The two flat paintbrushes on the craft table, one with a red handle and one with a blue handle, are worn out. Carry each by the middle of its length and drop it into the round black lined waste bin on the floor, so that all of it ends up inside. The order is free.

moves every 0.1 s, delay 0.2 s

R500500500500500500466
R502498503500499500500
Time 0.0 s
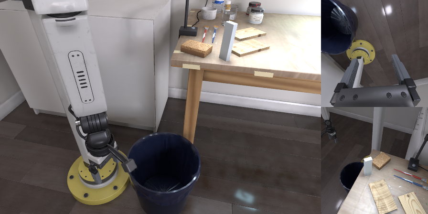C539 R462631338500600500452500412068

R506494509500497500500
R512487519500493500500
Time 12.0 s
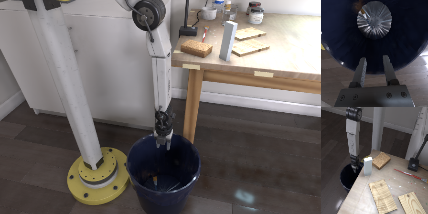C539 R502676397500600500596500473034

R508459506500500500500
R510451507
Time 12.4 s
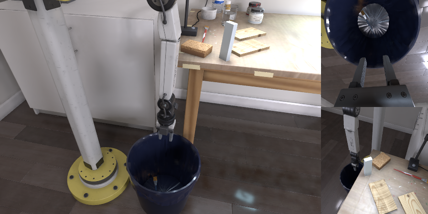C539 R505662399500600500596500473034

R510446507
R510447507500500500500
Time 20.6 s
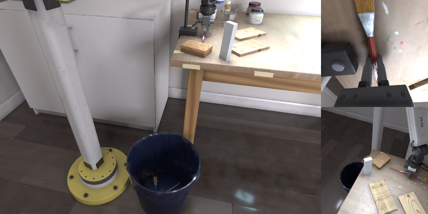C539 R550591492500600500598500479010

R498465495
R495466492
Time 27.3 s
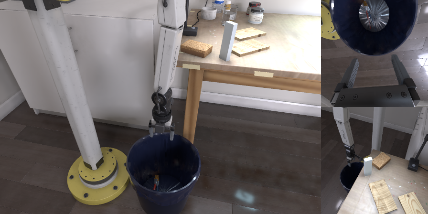C539 R500651389500600500598500479068

hold
hold
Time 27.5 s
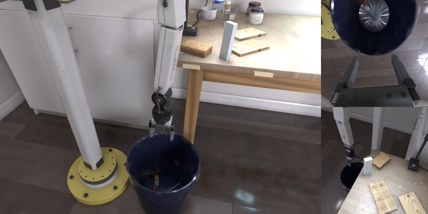C539 R500651389500600500598500479068

hold
hold
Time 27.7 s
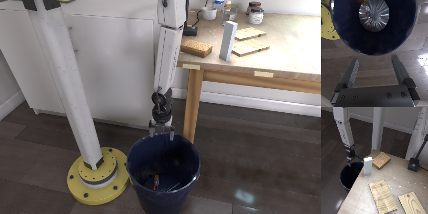C539 R501651389500600500598500479068

hold
hold
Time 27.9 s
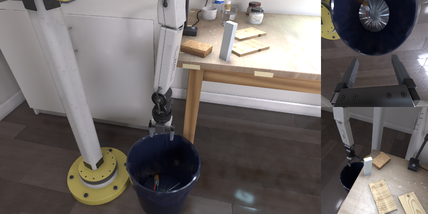C539 R501651389500600500598500479068

done
